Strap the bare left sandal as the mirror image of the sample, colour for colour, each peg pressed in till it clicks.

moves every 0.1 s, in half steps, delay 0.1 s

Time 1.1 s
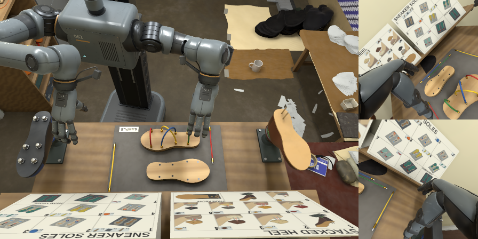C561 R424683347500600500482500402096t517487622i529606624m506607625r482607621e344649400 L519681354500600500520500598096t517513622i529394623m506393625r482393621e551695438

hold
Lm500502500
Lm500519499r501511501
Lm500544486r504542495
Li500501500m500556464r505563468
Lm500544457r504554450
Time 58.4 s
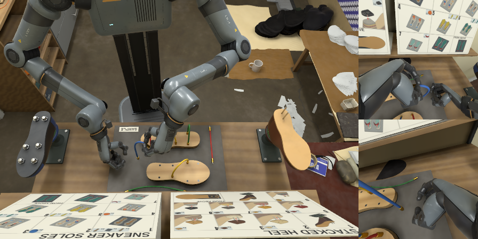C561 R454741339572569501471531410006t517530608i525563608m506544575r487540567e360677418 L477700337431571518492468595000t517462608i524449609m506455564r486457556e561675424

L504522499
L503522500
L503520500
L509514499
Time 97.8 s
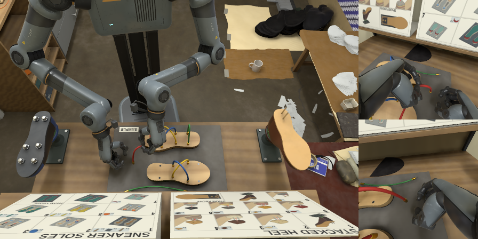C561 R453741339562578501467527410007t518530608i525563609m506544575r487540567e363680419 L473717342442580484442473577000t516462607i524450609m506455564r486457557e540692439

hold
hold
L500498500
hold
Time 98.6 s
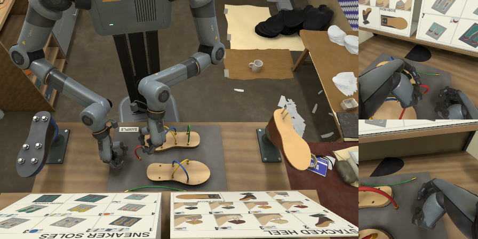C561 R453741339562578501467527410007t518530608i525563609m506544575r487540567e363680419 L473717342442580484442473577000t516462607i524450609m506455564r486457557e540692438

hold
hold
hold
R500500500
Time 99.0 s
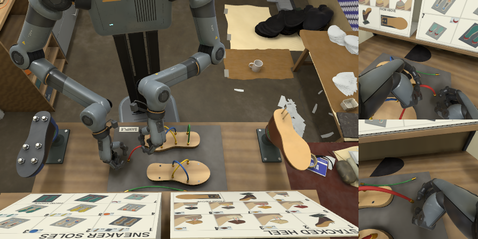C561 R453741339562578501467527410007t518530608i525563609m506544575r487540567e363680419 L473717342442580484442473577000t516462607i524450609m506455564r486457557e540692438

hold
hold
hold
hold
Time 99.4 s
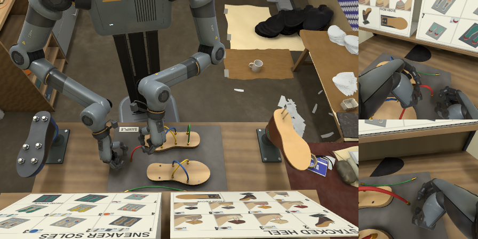C561 R453741339562578501467527410007t518530608i525563609m506544575r487540567e363680419 L473717342442580484442473577000t516462607i524450609m506455564r486457557e540692438

hold
hold
hold
hold
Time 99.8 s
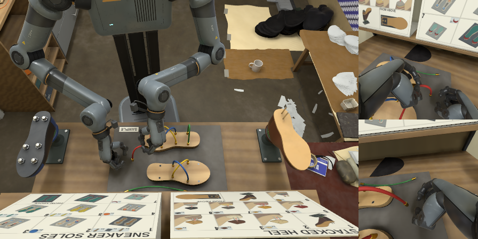C561 R453741338562578501467527410007t518530608i525563609m506544575r487540567e363680419 L473717342442580484442473577000t516462607i524450609m506455564r486457557e540692438

hold
hold
hold
hold
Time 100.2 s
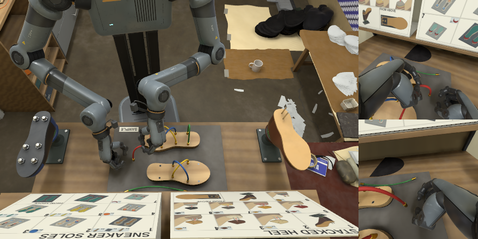C561 R453741339562578501467527410007t518530608i525563609m506544575r487540567e363680419 L473717342442580484442473577000t516462607i524450609m506455564r486457557e540692438

hold
hold
L504502502
L510504503
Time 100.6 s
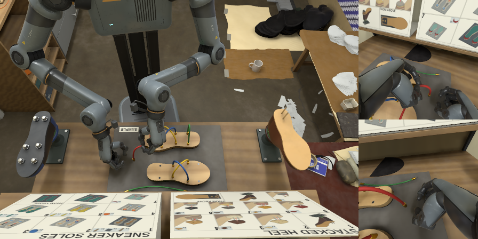C561 R453741339562578501467527410007t518530608i525563609m506544575r487540567e363680419 L473717342442580484442473577000t516462607i524450609m506455564r486457557e540692438

L516512506
L520518508
L517522507
L511522505
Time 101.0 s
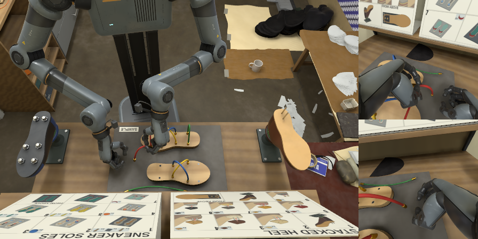C561 R453741339562578501467527410007t518530608i525563609m506544575r487540567e363680419 L477720343442580484442473577000t516462607i524450609m506455564r486457557e542692441

L510518503
L511510505
L510502503
L507500503
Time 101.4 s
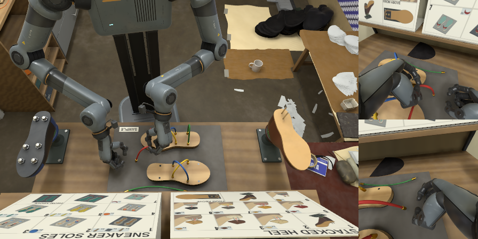C561 R453741338562578501467527410007t518530608i525563609m506544575r487540567e363680419 L479723344442580484442473577000t516462607i524450609m506455564r486457557e544692444

L504500502
hold
hold
hold
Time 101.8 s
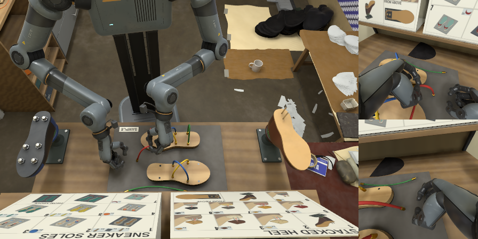C561 R453741339562578501467527410007t518530608i525563609m506544575r487540567e363680419 L480723344442580484442473577000t516462607i524450609m506455564r486457557e544692444

R510504500496500505500
R523508498494500512500
R538512498491500519500
R549514500488500521500
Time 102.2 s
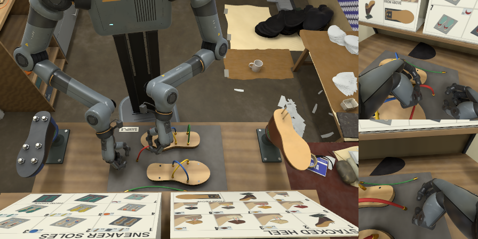C561 R456743338557582498465522409007t518530608i525563609m506544575r487540567e366682418 L480723344442580484442473577000t516462607i524450609m506455564r486457557e544692444

R546510499490502514500
R534504500496502508500
R523500501e516504488
R513500501
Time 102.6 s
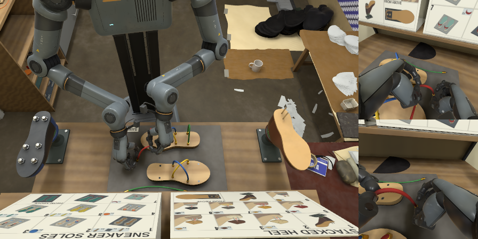C561 R465745338549587493463514408007t518530608i525563609m506544575r487540567e376688416 L480723344442580484442473577000t516462607i524450609m506455564r486457557e544692444

hold
R503500500
hold
hold
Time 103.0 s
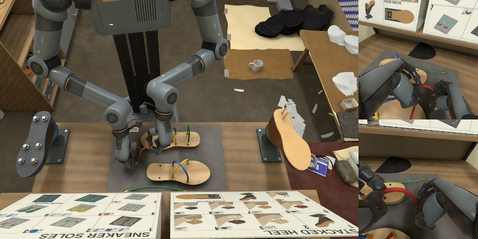C561 R466745338549587493463514408007t518530608i525563609m506544575r487540567e377688415 L480723344442580484442473577000t516462607i524450609m506455564r486457557e544692444

R499498498t500502500i500497500
Rt500504500i500495500
Ri500495500 Lt503488494i499512491
Rt500504500i500495500 Lt502492496i499508494m500500499r500500499
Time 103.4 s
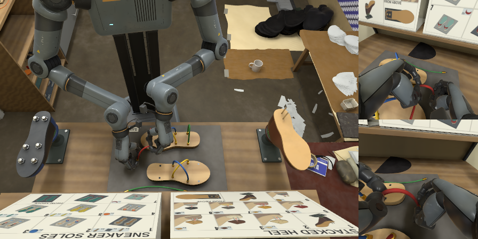C561 R466744338549587493463514408003t518532608i525559609m506544575r487540567e377688415 L480723344442580484442473577000t516462607i524450609m506455564r486457557e544692444

Ri500495500 Lt502494497i499507495
Rt500503500i500495500
Rt500503500i500495500
Rt500504499i500494499 Lt502493497
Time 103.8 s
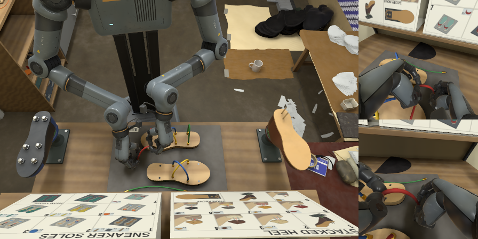C561 R466744338549587493463514408000t518535608i525554610m506544575r487540567e377688415 L480723344442580484442473577000t516462607i524450610m506455563r486457556e544692444

Rt500505499i500494498 Lr500500501
Rt500500499i500496498
Rt500505497i499495496m500500499r500500499
Rt501508496i500492495m500500497r500500497 Lt502492496i499508494
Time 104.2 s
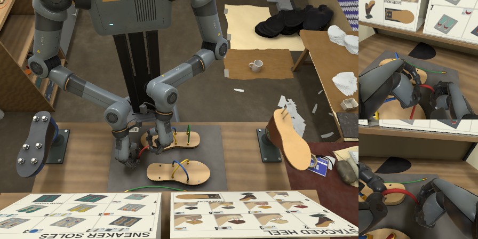C561 R466744338549587493463514408000t518534608i524552610m506544575r487540567e377688415 L480723344442580484442473577000t516462607i524450610m506455563r486457557e544692444

hold
Rm500500497r500500497 Li499509494
R501498502m500500497r500500497 L502498499t502491496
R504488502500498500500m500500497r500500497 L508496501498500501500t503491496
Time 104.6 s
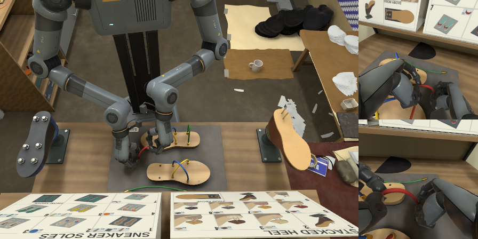C561 R466744338549587493463514408000t518536608i524551609m506544572r487541564e377688415 L480723344442580484442473577000t516462607i524450609m506455563r486457557e544692444

R508474501499496498500m500500497r500500497 L517494503500502503500
R523454501500490497500m500500497r500500497 L534490503499504506500t503490495i499510493
R540438504503482498500m500500497 L551484503497504507500e544484520
R557424504502474496500m500500497r500501497 L567484504497504510500e552478529
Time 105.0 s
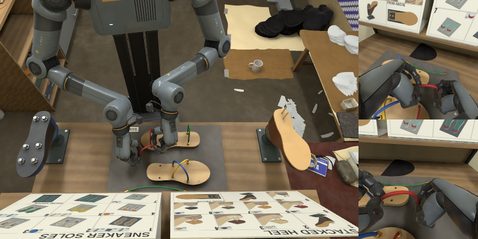C561 R470737339551586496468514406000t518536608i524551609m506544568r487541560e377687414 L485721345440578485444472578000t516462607i524450610m506455563r486457557e547691447

R568418503502468496500m500500497 L576484503498502514500e550476536
R577420502504466495500m500500497 L578490499496496515500t503489495i499511492e542476539
R582426501505466494500m500501498r500501499 L577494497496492515500
R585432496507464493500t501509496i500492495e540472428 L573502492496488515500
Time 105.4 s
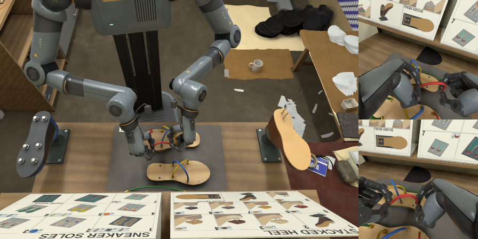C561 R486720340553584510492517402000t518536608i524551609m506544564r487542557e380684402 L501718345432571482446469579000t516462607i524450610m506455563r486457557e558686454

R591438490507462493500t500508497i499493496m500501499r500501499e549468424 L568508489496484515500t503489494
R595452482507464493500t500509496i499492495e562466429 L561516486495480513500
R599466474510466490500t501510495i499490494 L553522485493476515500t503488494i499512491
R599492460513470491500t501511494i499489493 L544528483493472515500
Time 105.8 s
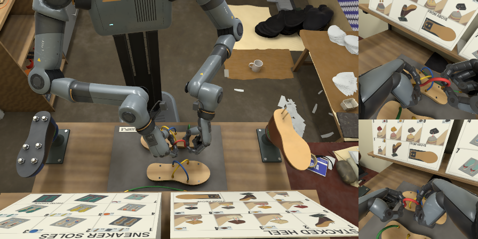C561 R506707338552580530521522405000t518536607i524551609m506545563r486543556e391677387 L516720342428562470440466572000t516462607i524450610m506455563r486457557e561684461

R594520449513476491500t501512494i499488492 L536532482494472512500t504487493i499513490
R575550440511486492500t502514493i499488491 L528536480493472510500t504486493i499514490
R551574437510496493500 L521536481493470507500
R530586442508504494500i499488492 L513536484495472506500
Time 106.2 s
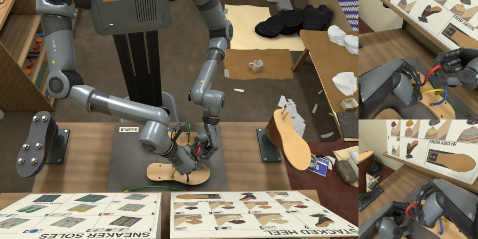C561 R525714328550573546537530412000t518537607i524550608m506545563r486543556e412670377 L524727337431554452429463560000t516461607i524450610m506455563r486457557e552689465

R513584452505510497500 L506532484495478506500
R502574462503512498500 L501530487495482503500t504486492
R499562471502510499500 L501526492497486502500
R496544481500508500500 L499520496498490501500
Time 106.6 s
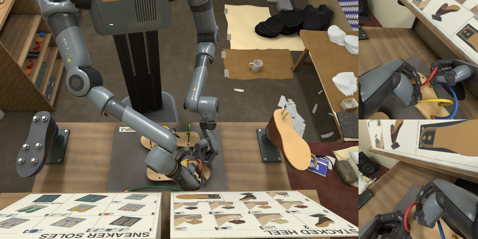C561 R529730318554569547534533412000t518537607i524550608m506545563r486543556e428667378 L526734333437549439422462550000t516461608i524450610m506455563r486457557e539695464

R497528490 L499512498
hold
L500502500
R499502498
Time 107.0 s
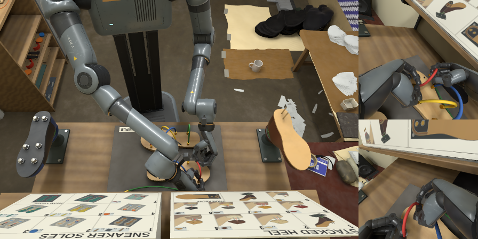C561 R529735317556569546532533411000t518537607i524550608m506545563r486543556e435665379 L526736333439549437421462548000t516461608i524450610m506455563r486457557e534696464

hold
R500500500
R500500503
R501506509
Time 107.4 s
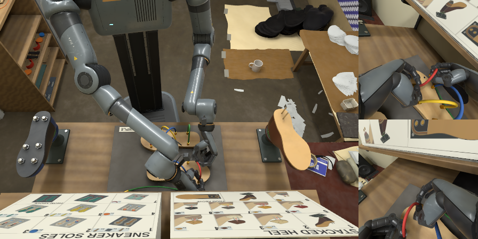C561 R529735316555570546532533411000t518537607i524550608m506545563r486543556e435665379 L526736332439549437421462547000t516461608i524450610m506455563r486457557e534696464

R505512514
R505514511
R503512508
R502510503
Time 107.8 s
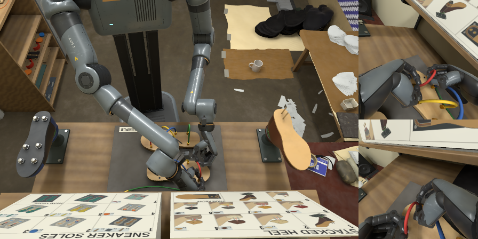C561 R530738319555570546532533411000t518537607i524550608m506545563r486543556e435666380 L526736332439549437421462547000t516461608i524450610m506455563r486457557e534696464

R500512500
R498508497498500501500
R497508495496500505500e502494496
R495510493494500509500e503492493 Li499514489
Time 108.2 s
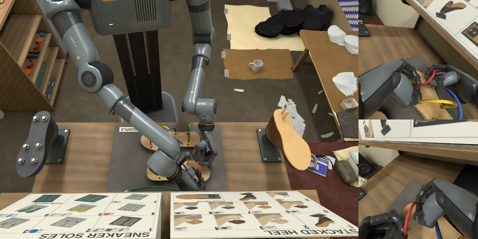C561 R530739319555570545532532411000t518537607i524550608m506545563r486543556e438666381 L526736333439549437421462548000t516461608i524450610m506455563r486457557e534696464

R495510493496500508500e505492497
R495510496498500504500e503496498
Rt502513494
L499500498
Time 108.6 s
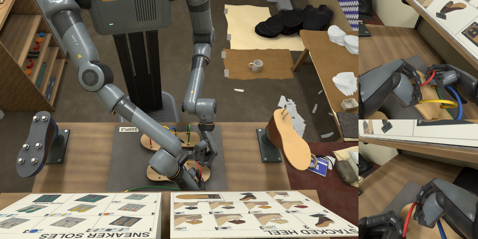C561 R530740318552574543531531410000t518537607i524550608m506545563r486543556e438664380 L526736333439549437421462547000t516461608i524450610m506455563r486457557e534696464

R496508498
hold
R496508498
hold
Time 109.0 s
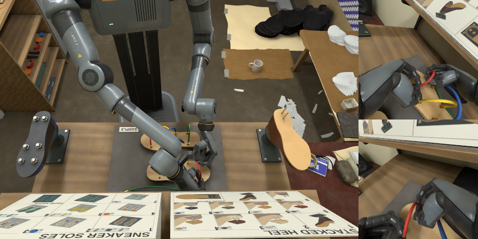C561 R530740318552574543531531410000t518537607i524550608m506545563r486543556e438664380 L526736333439549437421462548000t516461608i524450610m506455563r486457557e534696464

R494514499
R493518497
R492520496
R490524497e514492502
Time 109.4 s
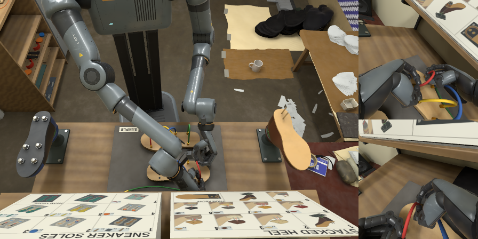C561 R530740318552574543531531410000t517536607i524549607m506545563r486543556e440663380 L525736333439549437421462548000t516461608i524450610m506455563r486457557e534696464

R492526499e526486506
R491518494e540480511
R489520495e520490508
R488522496e493504497
